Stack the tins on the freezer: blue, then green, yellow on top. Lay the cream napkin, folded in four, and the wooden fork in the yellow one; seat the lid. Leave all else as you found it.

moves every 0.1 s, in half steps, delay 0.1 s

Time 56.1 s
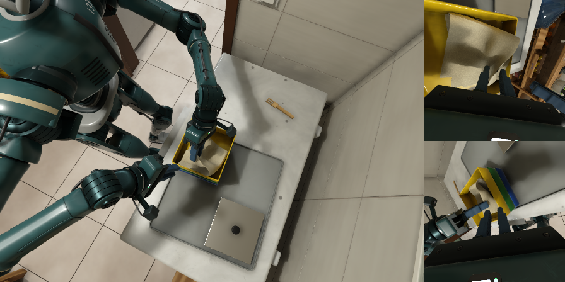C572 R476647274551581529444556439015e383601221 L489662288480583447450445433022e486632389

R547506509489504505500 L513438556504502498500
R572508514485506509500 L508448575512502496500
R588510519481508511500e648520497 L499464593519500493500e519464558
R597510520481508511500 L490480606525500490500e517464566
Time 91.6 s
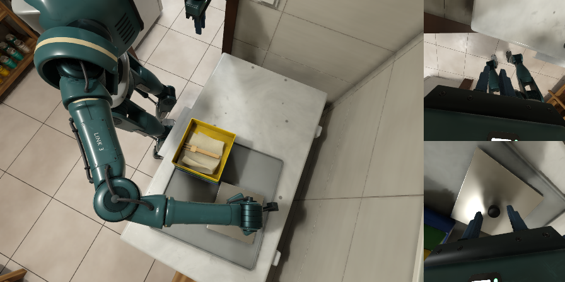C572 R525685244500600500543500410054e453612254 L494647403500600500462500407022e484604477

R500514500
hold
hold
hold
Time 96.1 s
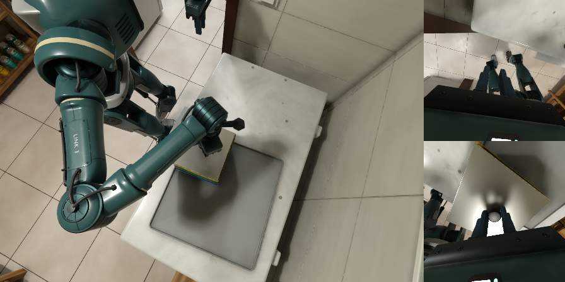C572 R496653294491600497538501408027e442605250 L494647403501600500462500407022e484604477

R506502502
R509500504e512498500
R511500505e513498502
R509498504e510498499
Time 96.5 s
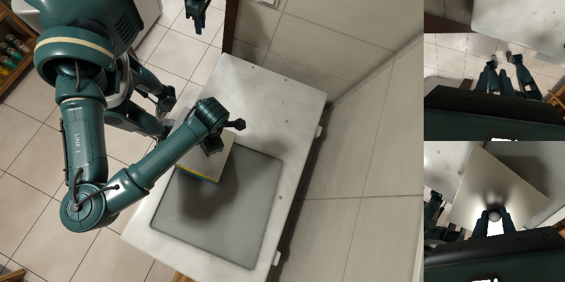C572 R497653295491600497538501408027e443605250 L494646403501600500462500407022e484604477

R503504502502500497500e496498499
R500508500503500492500
R499510502504500491500
R497510501504500491500
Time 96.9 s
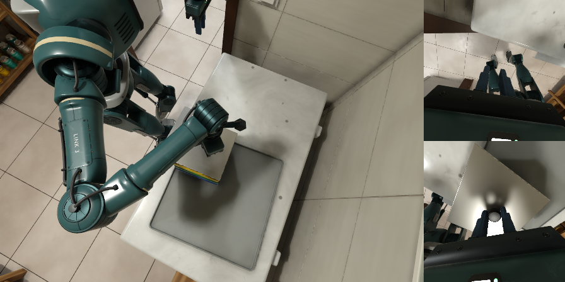C572 R498655295494600498538500408027e443604250 L494647403501600500462500407022e484604477

R497514501505500492500
R497514501504500493500
R497508501
hold
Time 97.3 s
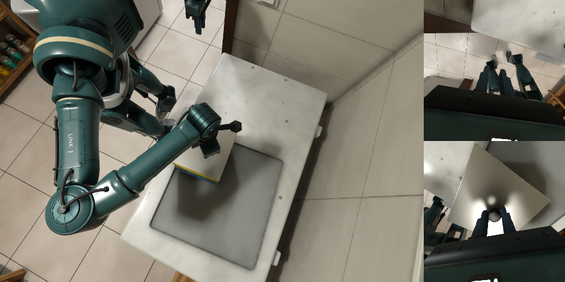C572 R497657295500600500538500408027e438603249 L494647403501600500462500407022e484604477

hold
R500500500500500500500
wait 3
R500500500500500500515
hold
hold
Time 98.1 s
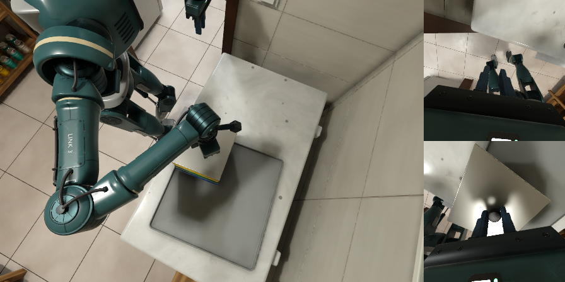C572 R497657295500600500538500408029e438603249 L494647403500600500462500407022e484604477

hold
hold
R500486500
R498466499
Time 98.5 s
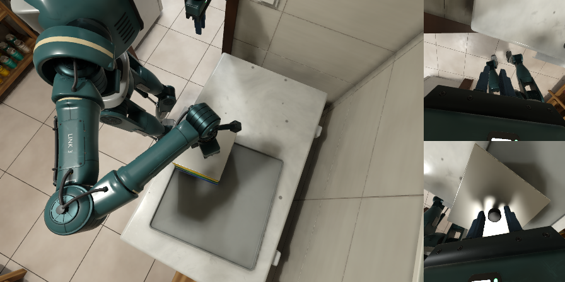C572 R497657295500600500538500408042e438603249 L494647403501600500462500407022e484604477

R493442500
R487426501502500501538
R468426505
R448436506
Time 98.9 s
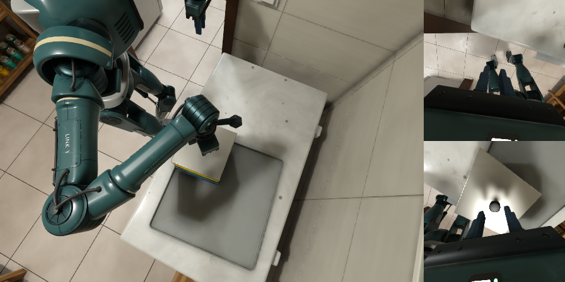C572 R496646295500600501538501408047e437602249 L494647403501600500462500407022e484604477

R438452507
R442462508499500502500
R455474506
R468482505
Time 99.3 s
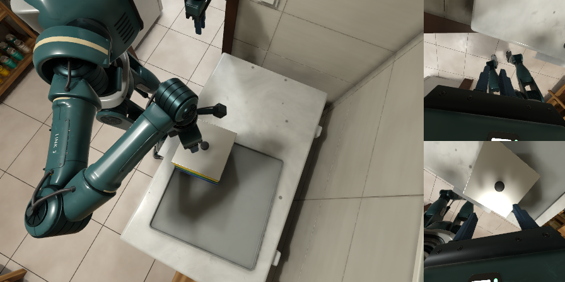C572 R484635297500600501538500408080e430601249 L494647403500600500462500407022e484604477

R481490504
R492496502
hold
hold
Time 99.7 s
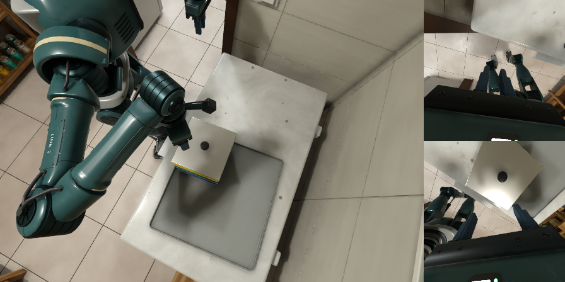C572 R480633297500600500538500408080e428600248 L494647403500600500462500407022e484604477

R500500500
hold
hold
hold
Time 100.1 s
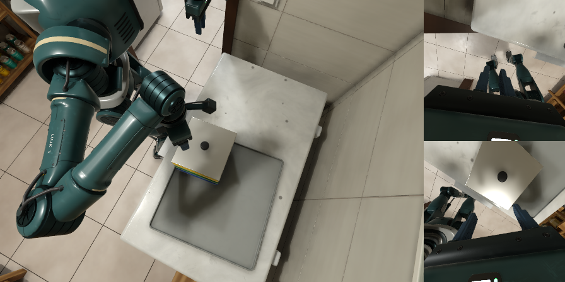C572 R480633297500600501538501408080e428600248 L494647403501600500462500407022e484604477

hold
hold
hold
hold
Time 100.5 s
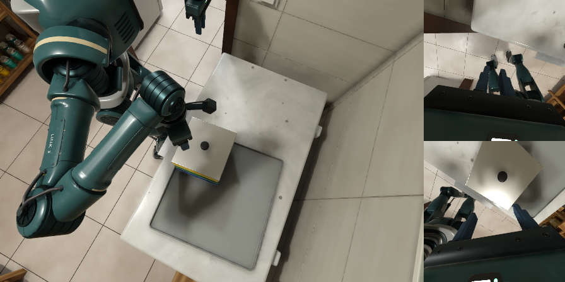C572 R480633297500600501538501408080e428600248 L494647403501600500462500407022e484604477

done
